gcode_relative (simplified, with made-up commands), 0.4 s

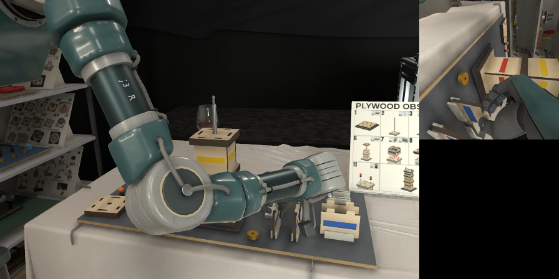R 379 -412 91, 71 0 -71, 0 100 0, 14, tips 15 32 124, 23 61 125, 6 61 126, -10 40 66, -21 39 60. Base. Camera -378 -527 498, 90 33 -29, 33 -94 -5

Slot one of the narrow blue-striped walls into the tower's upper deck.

G91 G1 X-0.3 Y-0.6 Z-14.0 A0.0 B0.0 C0.0 S2.2
M100 (thumb) 0.2 3.4 0.0
M100 (index) 0.0 -5.1 0.1
M100 (middle) 0.0 -7.3 -0.8
